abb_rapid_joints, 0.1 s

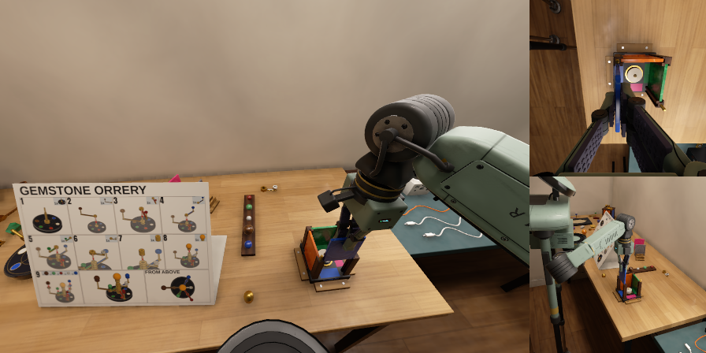R joints 103 107 -52 131 -52 104 -63, 464 -142 181, 1 0 -100, 98 20 1, 5. Torso joints 591. Base. Camera 242 9 513, 78 8 -62, 10 -99 0
MoveAbsJ [102.7,106.9,-52.3,130.8,-51.8,104.4,-62.7], vmax, fine, tool0;
g_MoveTo 5.2;
Set_torso [590.6];
Set_base [0.0,0.0,0.0];

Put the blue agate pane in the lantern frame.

MoveAbsJ [102.8,105.6,-54.1,132.8,-53.6,103.2,-62.3], vmax, fine, tool0;
g_MoveTo 0.0;
Set_base [-0.1,0.0,0.0];
